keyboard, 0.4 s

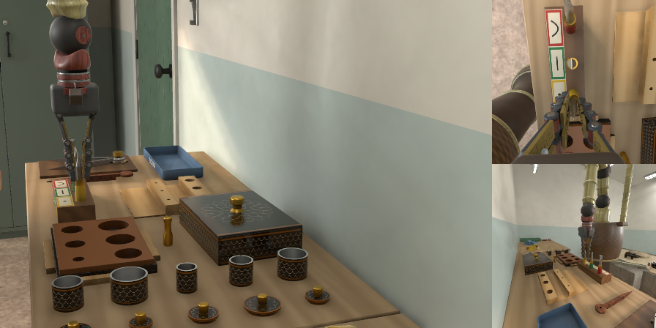R -346 341 1288, 0 100 0, 94 -1 33, 15. Camera 449, 0 25 97, 100 -1 0

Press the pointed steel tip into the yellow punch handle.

> r22 z52
